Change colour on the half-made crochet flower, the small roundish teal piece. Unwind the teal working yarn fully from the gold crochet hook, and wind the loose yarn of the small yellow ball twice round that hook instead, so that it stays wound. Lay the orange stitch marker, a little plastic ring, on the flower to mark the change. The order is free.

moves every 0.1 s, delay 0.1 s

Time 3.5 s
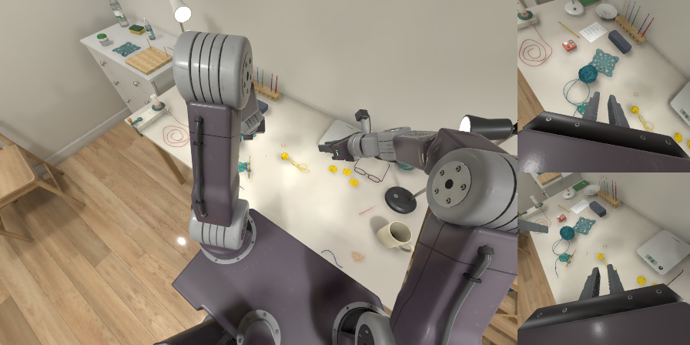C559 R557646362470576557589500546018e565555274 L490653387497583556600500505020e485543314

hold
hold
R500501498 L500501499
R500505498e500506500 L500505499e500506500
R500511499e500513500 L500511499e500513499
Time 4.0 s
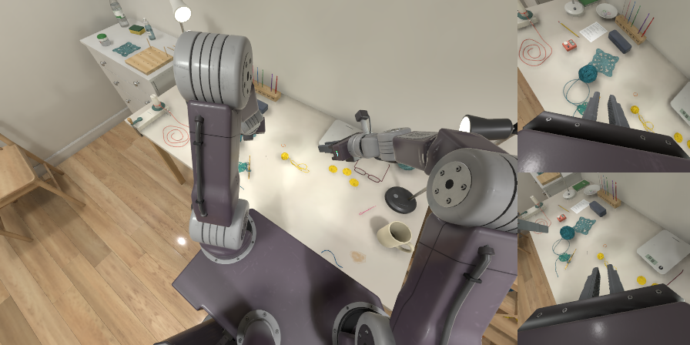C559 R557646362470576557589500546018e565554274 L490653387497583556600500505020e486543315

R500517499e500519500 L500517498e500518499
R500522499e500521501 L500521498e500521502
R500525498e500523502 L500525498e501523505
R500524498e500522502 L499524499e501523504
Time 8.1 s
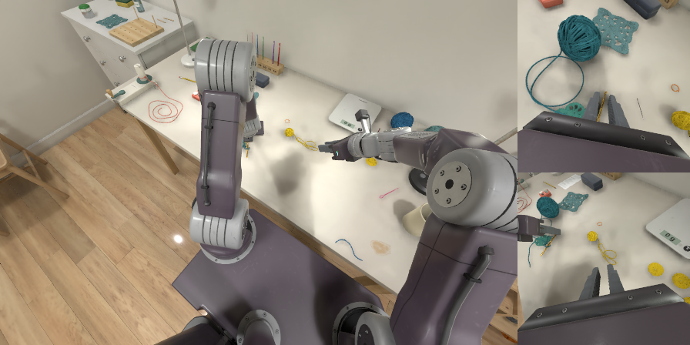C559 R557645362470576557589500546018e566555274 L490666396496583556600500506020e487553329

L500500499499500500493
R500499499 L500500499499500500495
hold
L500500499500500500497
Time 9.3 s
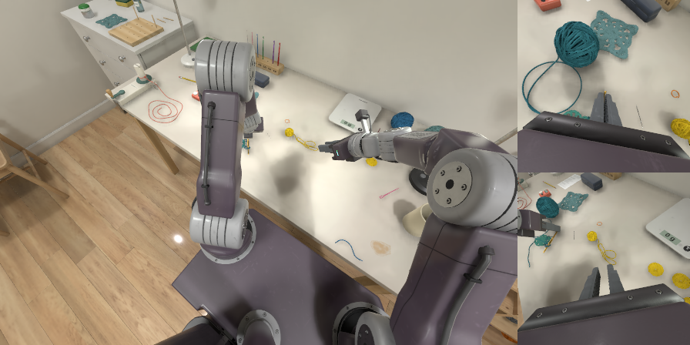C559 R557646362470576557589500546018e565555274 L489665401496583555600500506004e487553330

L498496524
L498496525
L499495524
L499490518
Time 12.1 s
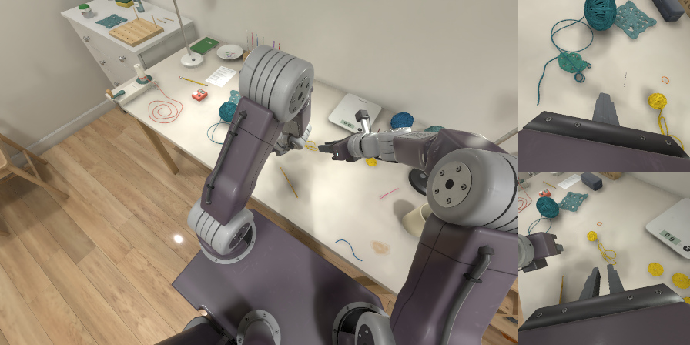C559 R557646362470576557589500546018e565555274 L508664377474583550589500546000e506551318

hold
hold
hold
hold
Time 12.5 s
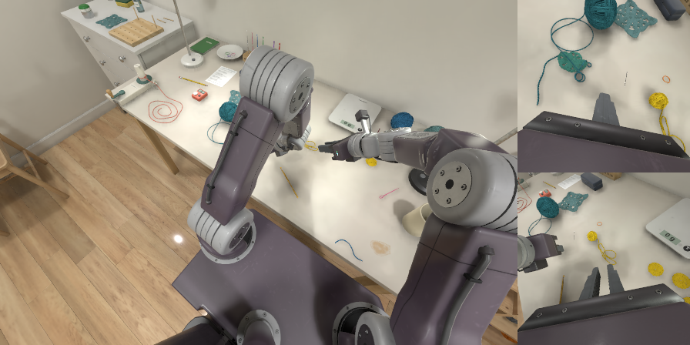C559 R557646362470576557589500546018e565555274 L508664376474583549589500546000e506551319

R498500496 L504493496500502500515
R496500492500501501500 L508487494499505499500
R494499488500502502500 L512485495498510498500
R493500485500502502500 L516487498497516497500
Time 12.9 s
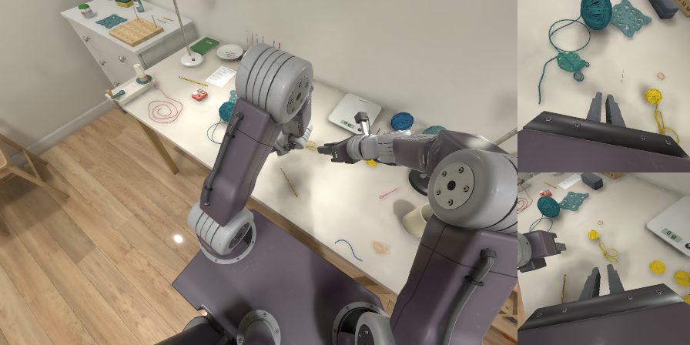C559 R556646360470576558589501545018e565554273 L510661375478584550591500541015e505550316

R491501483500502503500 L519490501496521497500
R489501480499502503500 L521492503497524497500
R487502477499503502500 L521493505498525497500
R486502474499503501500 L521494505498526497500
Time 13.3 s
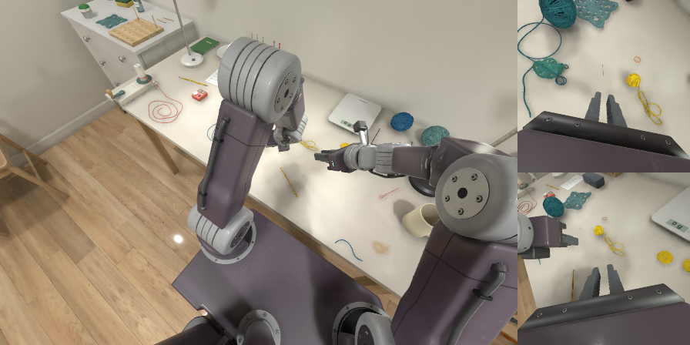C559 R552647352469575558591505542018e563551269 L518657376497587550599497510015e500546313

R485503472499502501500 L521494506499526497500
R484504471499502501500 L521494507500526497500
R484504471498502500500 L521495507501526497500
R485504472498501499500 L520495507502526497500
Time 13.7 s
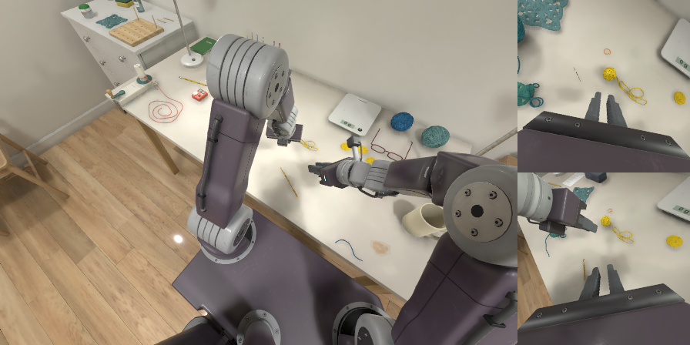C559 R545648341471576559592506538018e560546264 L528655379519587545596493472015e496545314

R485505474498500498500 L519496506503525497500
R486505476498500498500 L520496506504525497500
R487506479498500497500 L520496507504526497500
R489507481498499497500 L518497506504526498500
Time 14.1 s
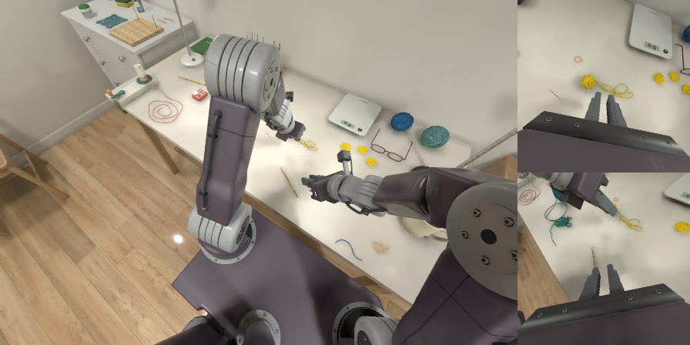C559 R539650330474578557593504537018e556543258 L536654382539584538578492437015e494547318

R490508486498499497500 L517499506505525497500
R491510491498499497500 L517501505506524497500
R492510495498499498500 L515502504506522497500
R495509499498500498500 L513503504505520497500
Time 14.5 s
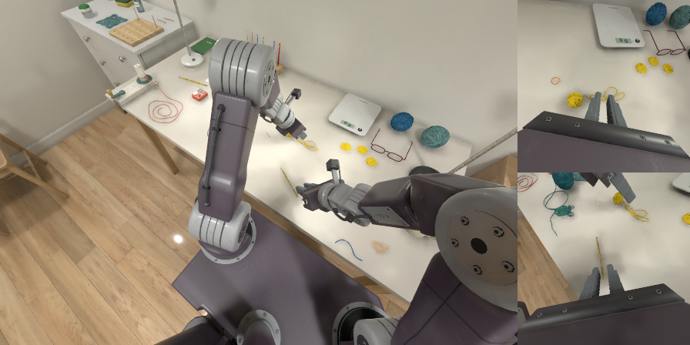C559 R535654325477581554592501538018e553543258 L544655384554580526549496413015e494551326

R497506501 L510503502504517497500
R498504501 L507504501503513498500
L505503500502509498500
R500500500 L504502500501506499500
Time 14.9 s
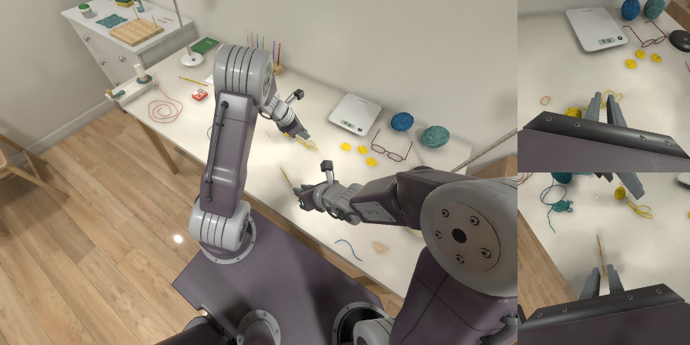C559 R534657326478582553592500538018e551544260 L548657385561577517527499404015e494556332

hold
hold
hold
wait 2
R498505502 L504504500
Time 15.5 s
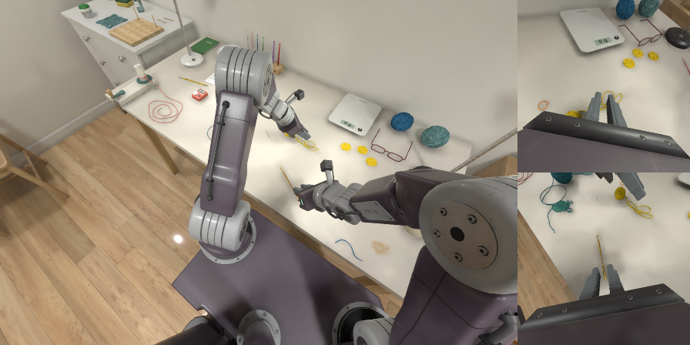C559 R533657326478582553592500538018e551545261 L548657385562577515523500403015e494558334

R496510505 L508508500
R495512506500501500500 L510511501
R495512506 L510511501
R496511506 L509509501
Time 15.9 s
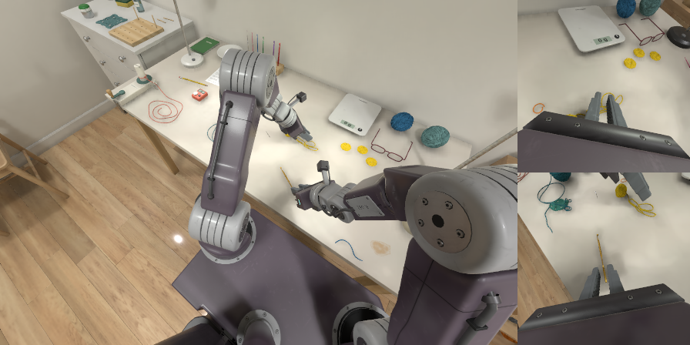C559 R532661328478582553593500538018e550547265 L551660386562577514523499403015e496561335

R497509505 L508508501
R498507503 L507507500
R499506502 L505506500
R499504500 L502503500
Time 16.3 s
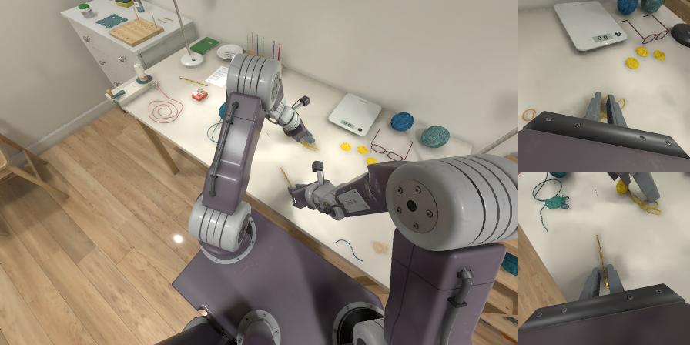C559 R531665331479582553593500537018e548551270 L555665387562577514523499403015e498564337

R499502499 L500502499
R499502499 L500501499
hold
hold
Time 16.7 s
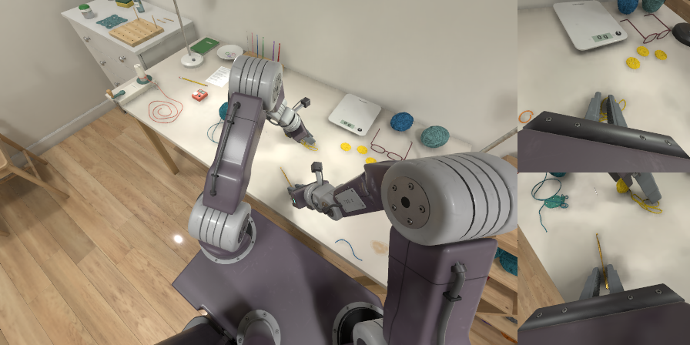C559 R530666332479582554593500537018e548551271 L555666387563577515524500403015e499565338

R500501499500500500493
R500500499
hold
R500500500500500500496
hold
